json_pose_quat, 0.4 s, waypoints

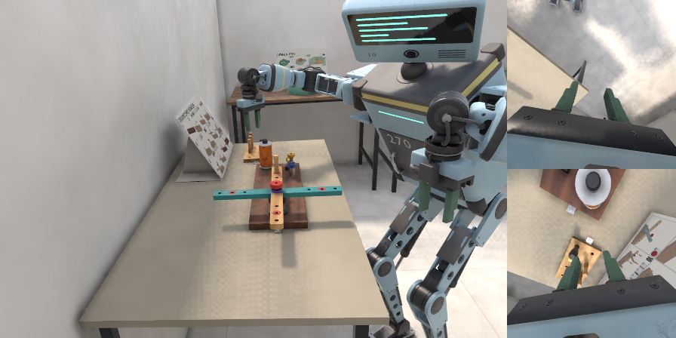R 376 -593 174, -1 2 -100, 98 19 0, 42. L 414 332 211, 0 1 -100, 0 100 1, 48. Base. Camera 1037 789 617, -39 -84 -38, -89 45 -7
{"right": {"position": [0.376, -0.593, 0.174], "rotation": [0.007, -0.637, -0.771, -0.004], "gripper": 0.042}, "left": {"position": [0.414, 0.332, 0.211], "rotation": [0.000, 0.002, 1.000, 0.003], "gripper": 0.048}, "base": [0.000, 0.000, 0.000]}

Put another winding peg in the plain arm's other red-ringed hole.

{"right": {"position": [0.354, -0.689, 0.088], "rotation": [0.003, -0.639, -0.769, -0.001]}}
